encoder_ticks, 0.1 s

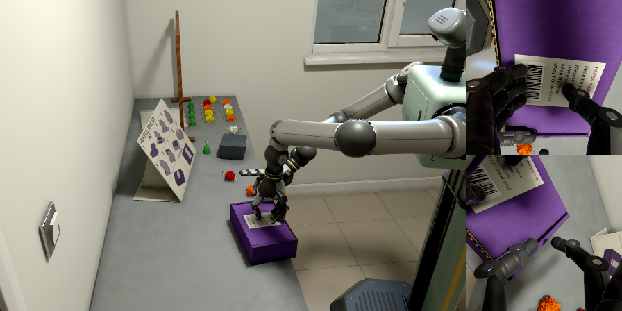R joints 43 21 -62 99 -26 -53 102, 632 72 100, 68 40 -61, 72 -19 67, 16, tips 0 -17 144, 23 103 129, 0 16 147, -23 102 129. L joints 99 26 -115 84 -70 6 -10, 600 176 94, 6 3 -100, 93 37 7, 43, tips 0 32 145, 23 -29 147, 0 -29 146, -23 -30 146. Torso joints 739. Base. Camera 626 1351 981, 7 -87 -49, -100 -9 1
2541,2290,1339,3176,1754,1441,3203,16,0,-17,144,23,103,129,0,16,147,-23,102,129,3176,2343,741,3008,1256,2117,1939,43,0,32,145,23,-29,147,0,-29,146,-23,-30,146,739,0,0,2048

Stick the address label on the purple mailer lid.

2540,2288,1329,3166,1761,1444,3197,34,0,-35,148,23,103,129,0,17,146,-23,103,129,3168,2336,736,2988,1262,2118,1927,44,0,32,144,23,-29,147,0,-30,146,-23,-30,147,738,0,0,2048
